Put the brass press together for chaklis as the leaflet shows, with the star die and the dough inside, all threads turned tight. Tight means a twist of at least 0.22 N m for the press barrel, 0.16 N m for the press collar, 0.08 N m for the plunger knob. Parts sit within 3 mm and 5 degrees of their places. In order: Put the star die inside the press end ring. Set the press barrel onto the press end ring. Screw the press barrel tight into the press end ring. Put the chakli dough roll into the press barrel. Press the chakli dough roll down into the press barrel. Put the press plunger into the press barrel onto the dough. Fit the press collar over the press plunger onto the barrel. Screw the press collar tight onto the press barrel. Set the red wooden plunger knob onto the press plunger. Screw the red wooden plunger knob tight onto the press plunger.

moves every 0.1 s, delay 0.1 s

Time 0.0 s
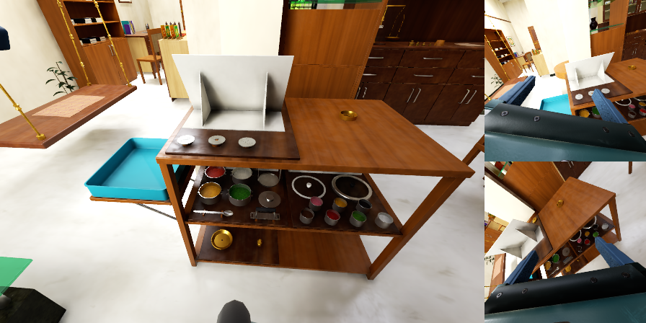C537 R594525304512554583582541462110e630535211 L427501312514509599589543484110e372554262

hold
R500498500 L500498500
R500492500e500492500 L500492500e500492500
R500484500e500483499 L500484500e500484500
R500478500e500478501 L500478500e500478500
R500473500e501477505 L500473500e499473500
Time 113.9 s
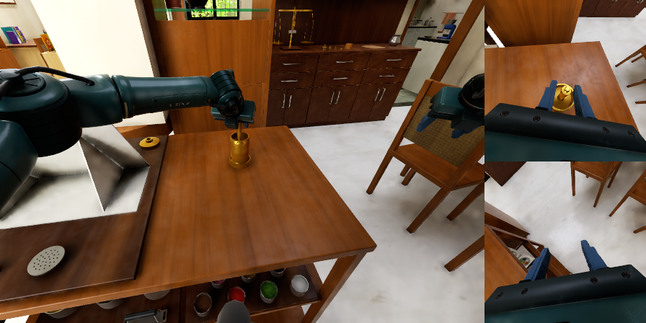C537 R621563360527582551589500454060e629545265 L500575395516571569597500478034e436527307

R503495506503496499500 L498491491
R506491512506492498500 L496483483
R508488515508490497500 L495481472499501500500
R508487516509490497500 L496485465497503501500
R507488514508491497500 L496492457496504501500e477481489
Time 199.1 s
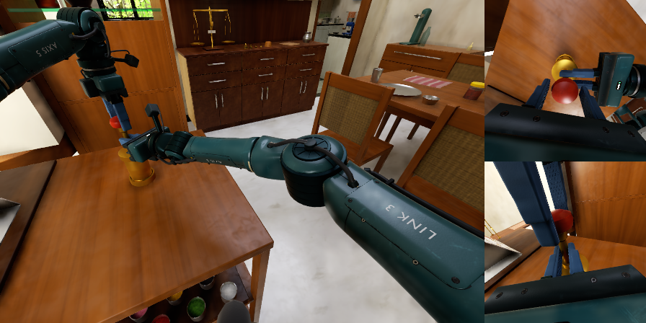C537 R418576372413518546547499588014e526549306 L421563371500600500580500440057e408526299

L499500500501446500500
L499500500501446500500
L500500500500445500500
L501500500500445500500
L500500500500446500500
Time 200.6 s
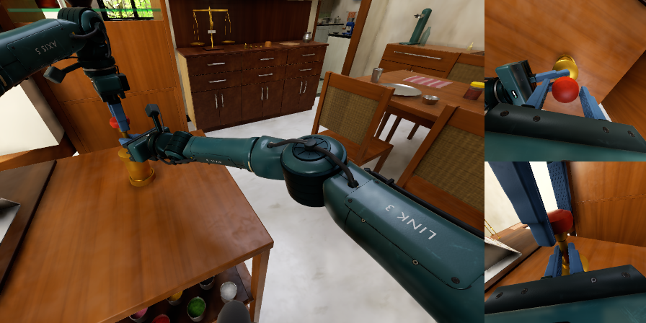C537 R418576372413518546547500588014e526549306 L421563371499600500434499575057e408524299

hold
hold
L500500500500501500460
L500500500500500500460
L500500500500500500460
hold
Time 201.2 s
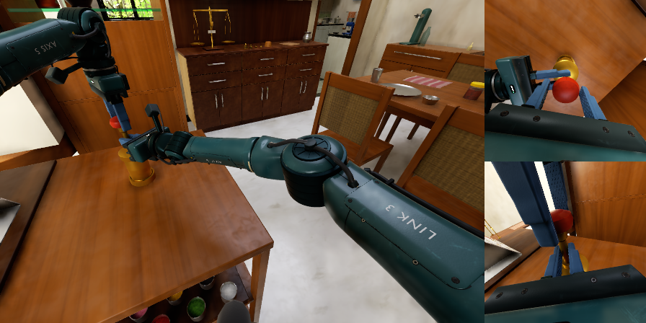C537 R418576372413518546547500588014e526549306 L421563371499600500428499570057e408524299

L500500500500500500460
L500500500500500500460
L500500500500500500490
L500500500500500500490
L500500500500500500490
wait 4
L500500500500523499500
L500500500500546499500
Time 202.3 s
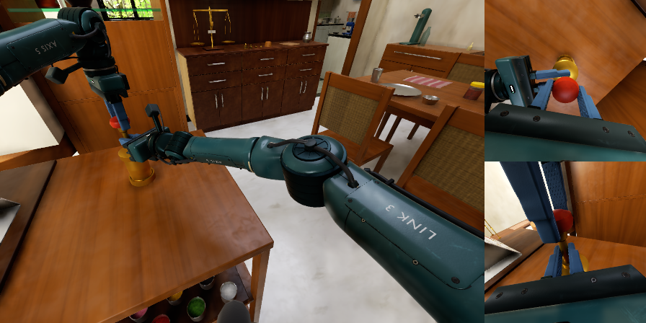C537 R418576372413518546547500588014e526549306 L421563371499600500428499570046e408524299

L500500500500554500500
L500500500500554500500
L500500500500554500500
L500500500500555500500
L500500500500555500500
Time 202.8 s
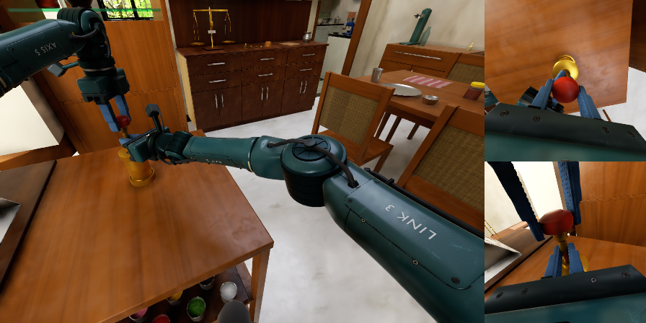C537 R418576372413518546547500588014e526549306 L421563371499600501515500599046e408525299

L500500500499554500500
L500500500499554500500
L500500500500555500500
L500501500500555500500
L500501501499554500500
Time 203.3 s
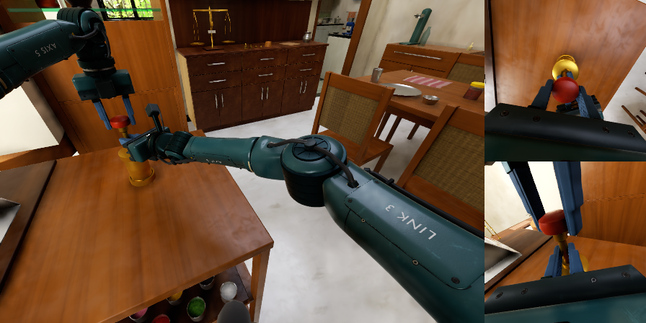C537 R418576372413518546547500588014e526549306 L421563371499600501593500538046e408525299

L501501501499554500500
L501500501500555500500
L501500500500555500500
L501500500500555500500
R499500499 L501500500500555499500
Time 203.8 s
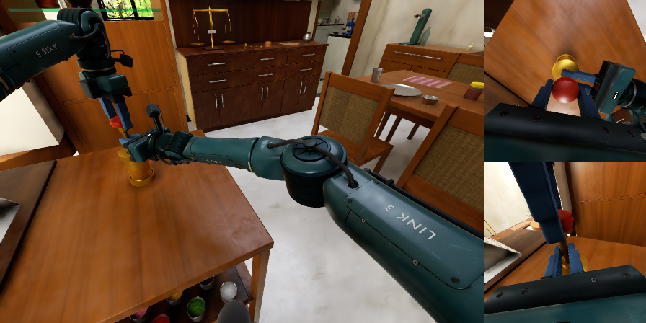C537 R418576372413518546547500588014e526549306 L421563371499600500581501441046e408526299

L501500500499555499500
L501500500499555500500
L502500500500554500500
L502500500499554500500
L502500500499555500500
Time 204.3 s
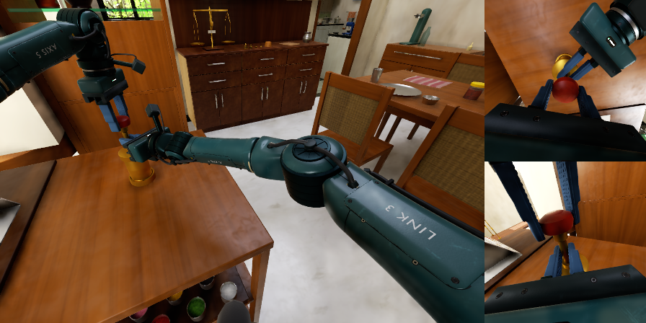C537 R418576372413518546547500588014e526549306 L420563371499600501491501400046e407526299

L502501500499555499500
L501501499499555499500
L501500499499555500500
L501500499499553500500
L501500499499542500500
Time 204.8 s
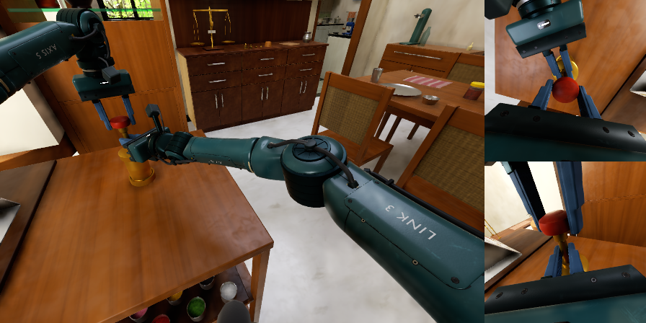C537 R418576372413518546547500588014e526549306 L420563371500600501410500456046e408527299

L501500499499527500511
L501500499499513500500
L500500500500504500500
hold
L499501500500496500500
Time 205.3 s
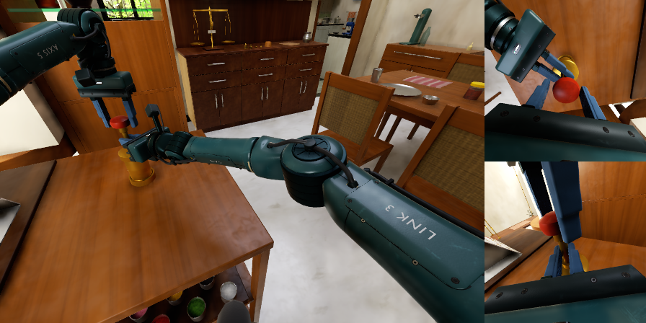C537 R418576372413518546547500588014e526549306 L421563371500600500400500500057e408527299

L500500499500477500500
L500500500500457500500
L500500500500447500500e501496500
L500500500500445500500
L500499500500445500500
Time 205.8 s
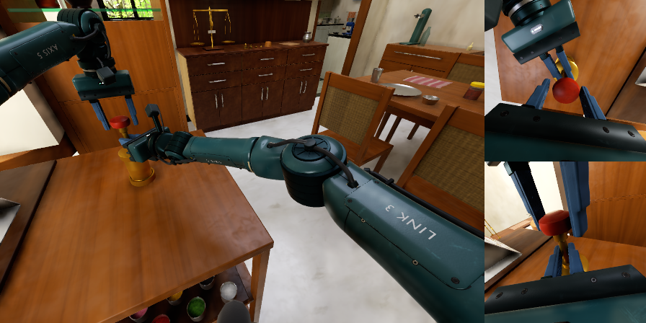C537 R418576372413518546547500588014e526549306 L421563371500600500414500449057e408526299

L500499500500445500500
L500500500500445501500
L499500500501446501500
L499500500501446500500
L499500500500445500500
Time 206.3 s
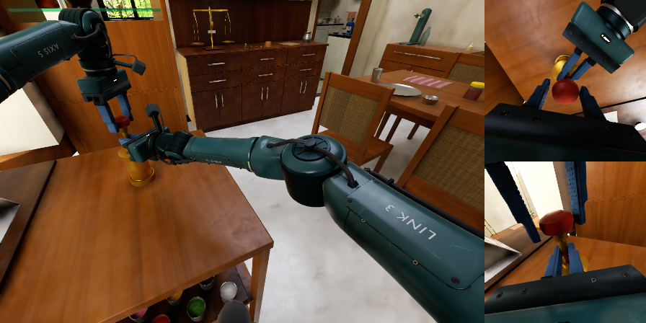C537 R418576372413518546547500588014e526549306 L421563371499600500499500400057e408526299

L500500500500446500500
L500500500501446500500
L499500499501445500500
L500500499500445500500
L501500500500446500500
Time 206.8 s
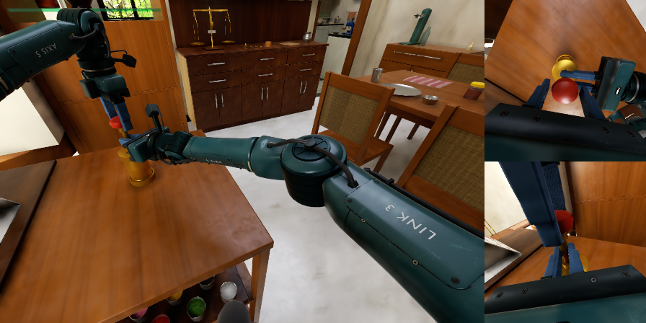C537 R418576372413518546547499588014e526549306 L421563371499600501585501448057e408526299

L500500500500446500500
L500500500500445500500
L500500500500445500500
L500500500500446501500
L499500500500445501500
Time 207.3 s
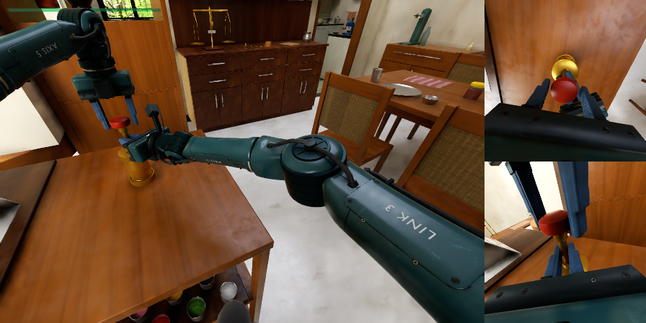C537 R418576372413518546547500588014e526549306 L421563371500600500589500546057e408526299

L500500500501446500500e499495499
L500500500501445500500
L499500500500445500500
L500500500500445500500
L500500500500446500500
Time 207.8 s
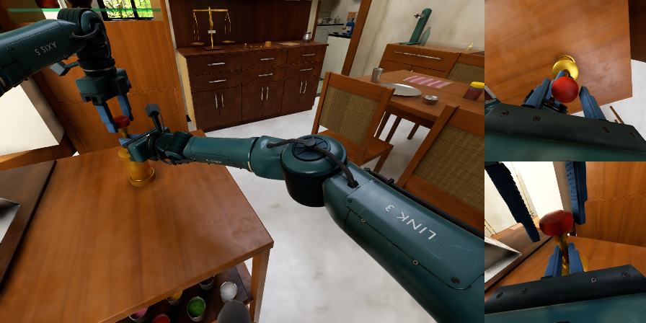C537 R418576372413518546547500588014e526549306 L421563371499600500506500600057e408524299

L500499500501448500500
L500500500500459500500
L500500499500473500500
L500500500500487500500
L499500500500496500500
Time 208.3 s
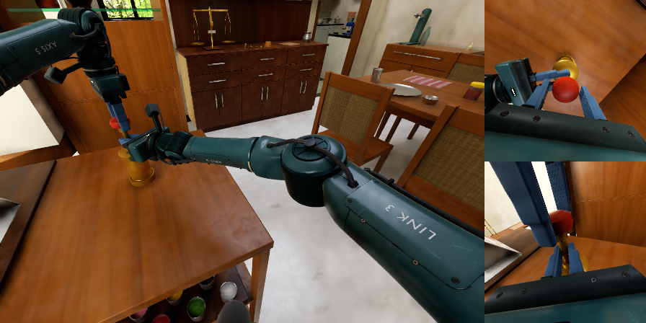C537 R418576372413518546547500588014e526549306 L421563371499600500431499572057e408524299

hold
L500500500500500500460
L500500500500500500460
L500500500500500500460
L500500500500501500490
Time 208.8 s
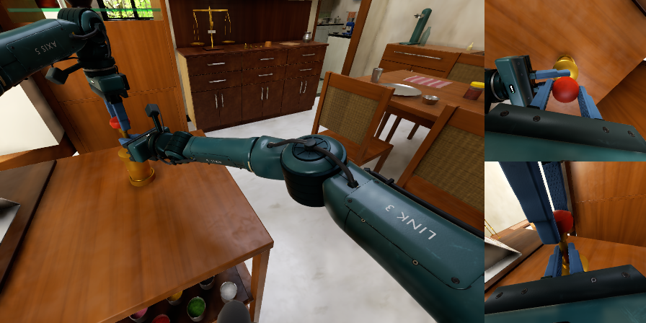C537 R418576372413518546547499588014e526549306 L421563371499600500428499570047e408524299

L500500500500501500490
L500500500500500500490
hold
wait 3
L500500499500523500500
L500500499500545500500
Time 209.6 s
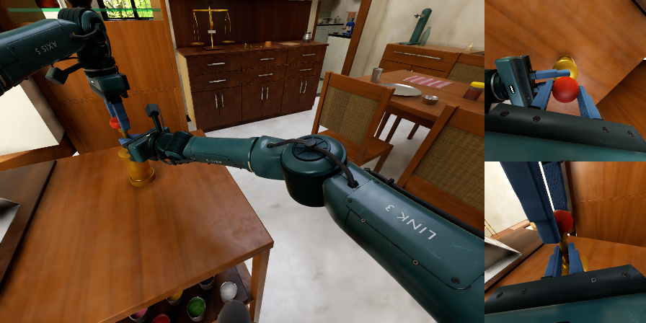C537 R418576372413518546547500588014e526549306 L421563371499600500429499570046e408524299

L500501500499554499500
L500501500499555500500
L500501500500555500500
L500500500500554500500
L500500500499554500500
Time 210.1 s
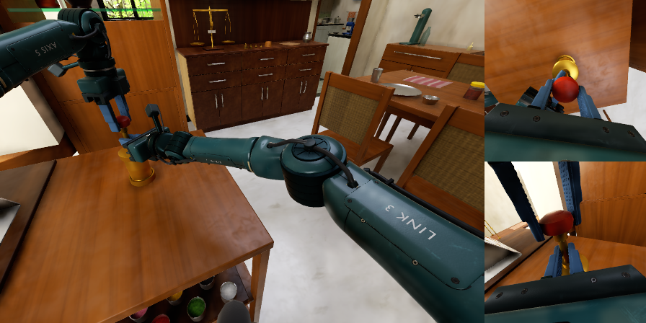C537 R418576372413518546547500588014e526549306 L421563371499600501515500599046e408525299

L500500500499555500500
L500501500500555500500
L500501500500555500500
L500501501499554500500
L500500501499554500500
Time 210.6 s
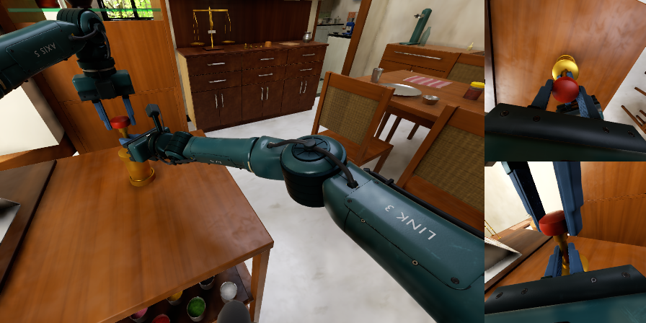C537 R418576372413518546547500588014e526549306 L421563371499600501593500538046e407525299

L501500500500555500500
L501500500500555500500
L501500501500554500500
L501500501500554500500
L501500500500555500500
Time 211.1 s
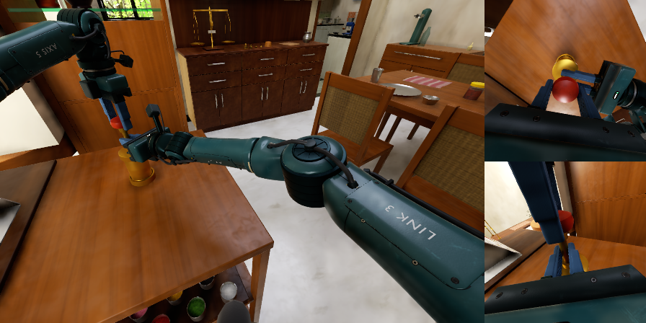C537 R418576372413518546547500588014e526549306 L420563371499600500574501433046e408526299

L501500500500556500500
L502500500500555499500
L502500500499554499500
L502500500499555500500
L502501500499555500500
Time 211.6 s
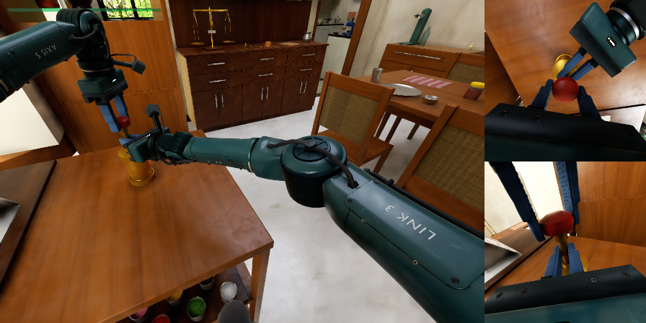C537 R418576372413518546547500588014e526549306 L420563371499600501491501400046e408527299

L502501500499555500500
L502500499499555500500
L502500499499554500500
L501500499499552499500
L501501499499541500500
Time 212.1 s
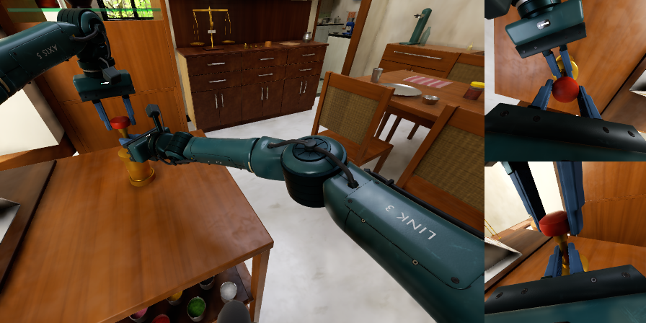C537 R418576372413518546547500588014e526549306 L421563371499600501410500456046e408527299

L501501499499527500511
L501501499499514500500
hold
hold
L500500500500496500500
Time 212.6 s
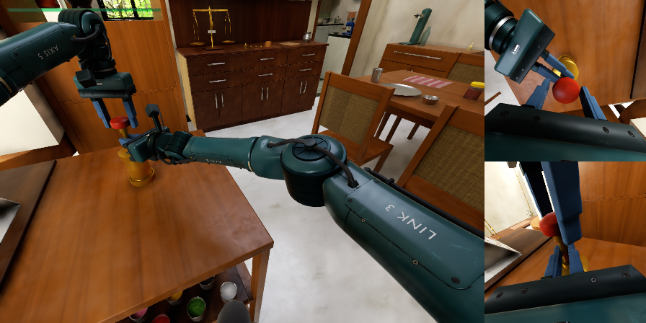C537 R418576372413518546547500588014e526548306 L421564371499600500400499500057e408527299

L499499500500477500500
L500499500501456500500
L500500500501447500500
L499500500500446500500e500496498
L499500500500446500500
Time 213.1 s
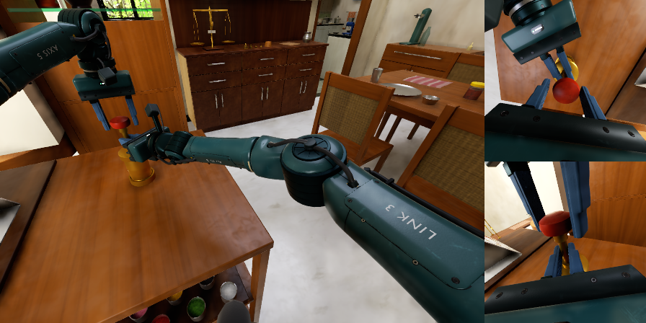C537 R418576372413518546547500588014e526548306 L421563371499600501414500448057e408527299

L500499500500445500500
L500500500500446500500
L500500500501445500500
L500500500501445500500
L499499500500445500500
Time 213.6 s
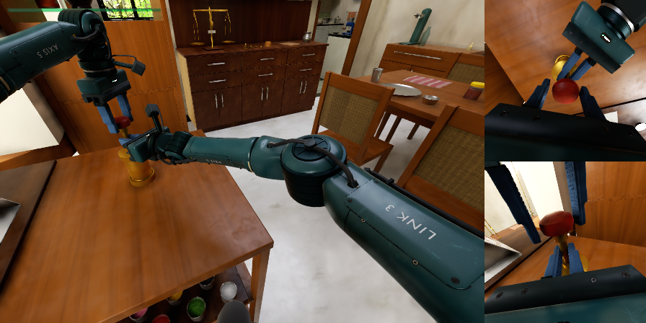C537 R418576372413518546547500588014e526548306 L421564371500600500500500400057e408526299

L500499500500446500500
L500500500500446501500
L500500500500445500500
L500500500500446500500
L499500500501446500500
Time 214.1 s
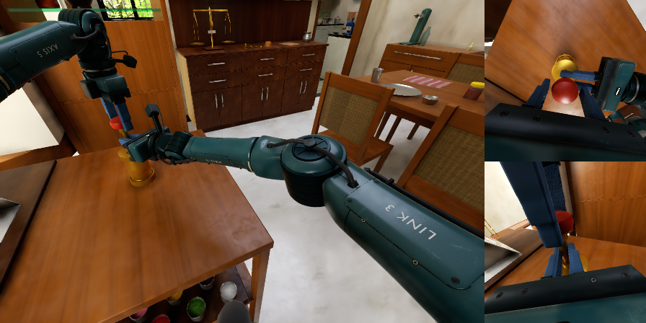C537 R418576372413518546547500588014e526548306 L421563371499600500586501449057e408526299

L500500500501445500500
L500500500500445500500
L500500500500445500500
L500500499500445500500
L500500499500445500500
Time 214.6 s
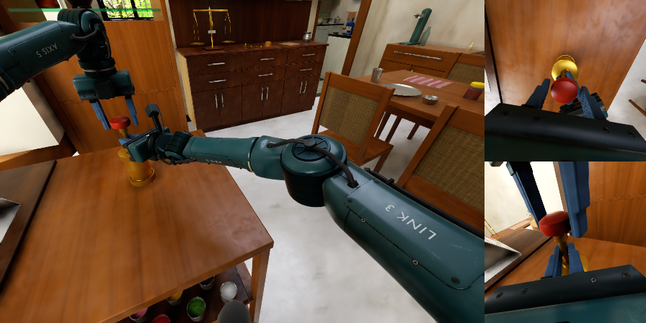C537 R418576372413518546547500588014e526549306 L421563371500600501588500547057e408526299

L500500500500446500500
L500500500500446500500
L500500500500445500500
L500500500500445500500e501496499
L500500500500445500500
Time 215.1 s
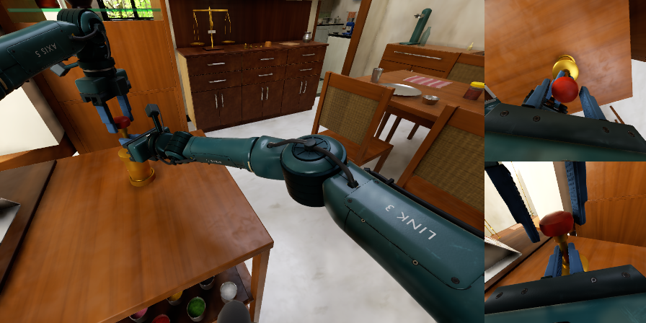C537 R418576372413518546547499588014e526549306 L421563371500600500506500600057e408526299

L500500500500448500500
L500500500500459500500
L500500500500473500500
L500500500500486500500
hold
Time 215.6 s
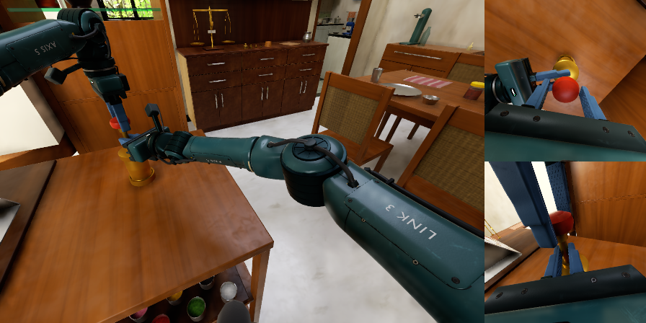C537 R418576372413518546547500588014e526548306 L421563371500600500431500572057e408524299

hold
L499500500500501500460
L499500500500501500460
L500500500500500500460
L500500500500500500460
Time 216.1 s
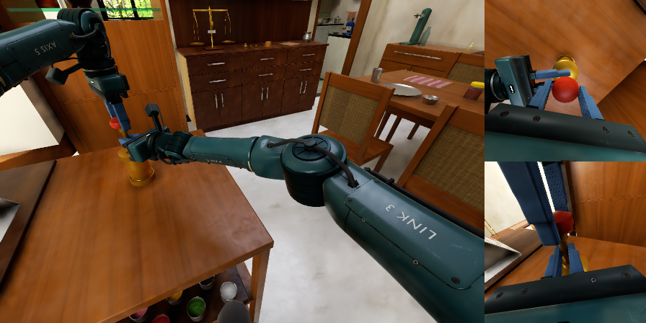C537 R418576372413518546547500588014e526548306 L421563371500600500428500570048e408524299

L500500500500500500490
L500500500500500500490
L500500500500500500490
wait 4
L500500500500523500500
L500500500500546500500
L500501500500554500500
L500501500500554500500
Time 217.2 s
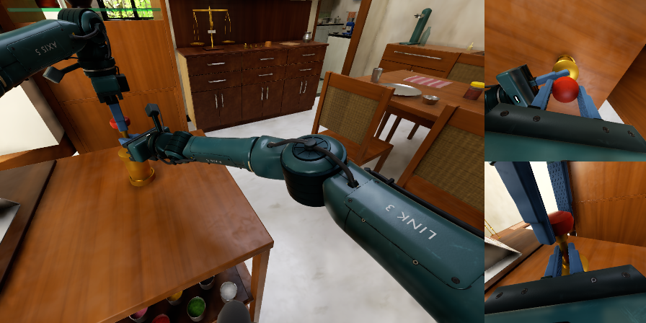C537 R418576372413518546547500588014e526548306 L421563371499600500455500589046e408524299

L500501500500554500500
L500500500500554500500
L500500500500555499500
L500500501500555499500
L500501501500555500500
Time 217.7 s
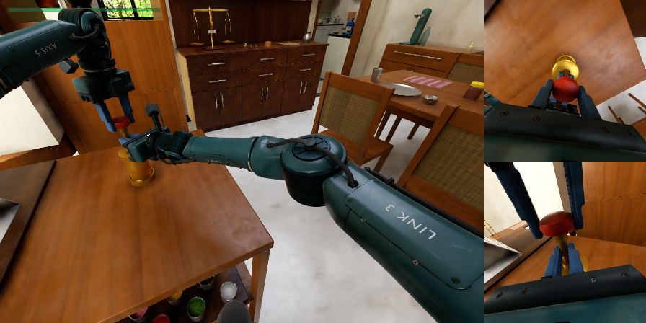C537 R418576372413518546547500588014e526548306 L421563371499600500553500585046e408525299

L500501501500554500500
L500501501500554500500
L500500501500555500500
L501500501500555499500
L501500501500555499500
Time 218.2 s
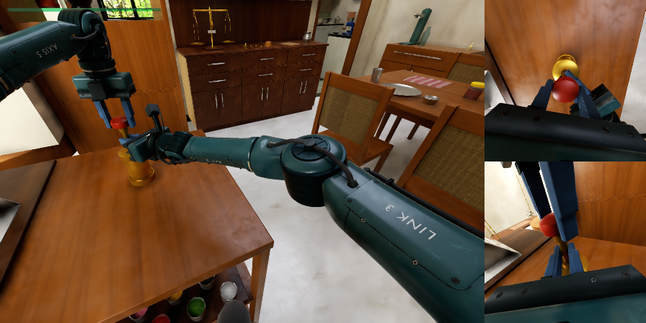C537 R418576372413518546547500588014e526548306 L421564371499600500600501499046e408526299

L501500500500555499500
L501500500500555499500
L501500500500555499500
L502500500499555500500
L502500500499555500500
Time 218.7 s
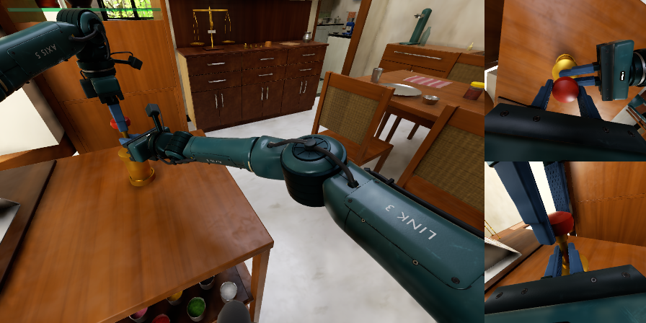C537 R418576372413518546547500588014e526549306 L420564371499600501550501413046e407526299

L502501500499555499500
L502501500499555499500
L502501500499555500500
L502500499499555500500
L502500499499555500500
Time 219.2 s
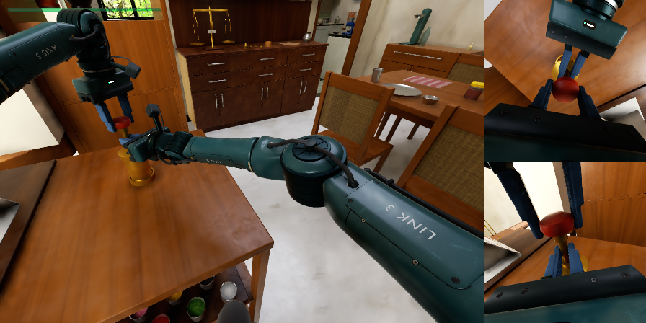C537 R418576372413518546547500588014e526549306 L420564371499600501452501412046e408527299

L501500499499555500500
L501501499499553500500
L501501499499541500500
L501501499499527500511
L501501499499514500500
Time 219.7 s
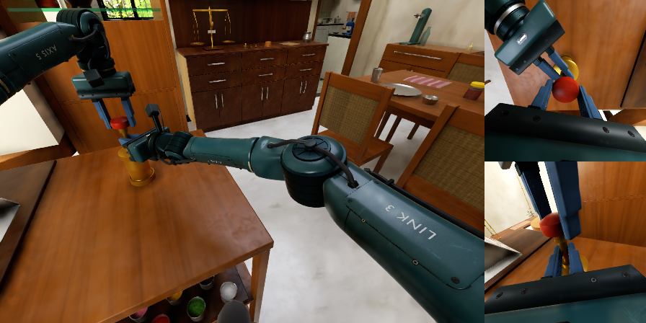C537 R418576372413518546547500588014e526549306 L421564371500600501401500487046e407527299

hold
L500500500
L500500500500496501500
L500500500500477501500
L500499500500457500500
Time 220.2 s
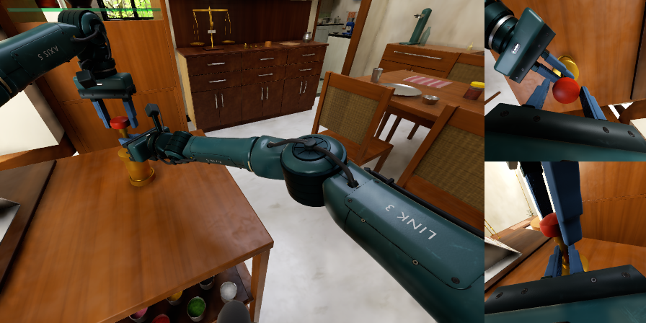C537 R418576372413518546547500588014e526548306 L421564371499600500400499498057e408527299

L499499500500447500500e500496498
L499500500501445500500
L500500500501445500500
L500500499500446500500
L500499500500445500500
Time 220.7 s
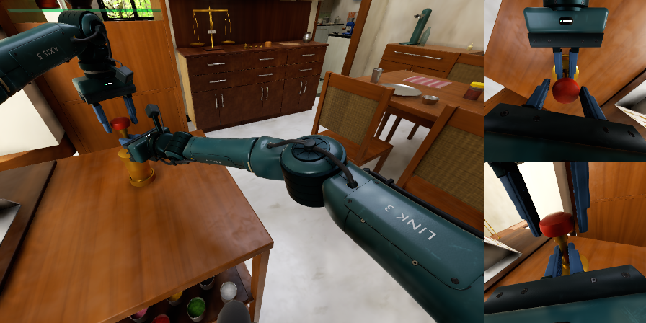C537 R418576372413518546547499588014e526549306 L421564371499600501442500419057e408527299

L500499500501445500500
L500500500501445500500
L500500500500445500500
L500500500500446500500
L500500500500446500500
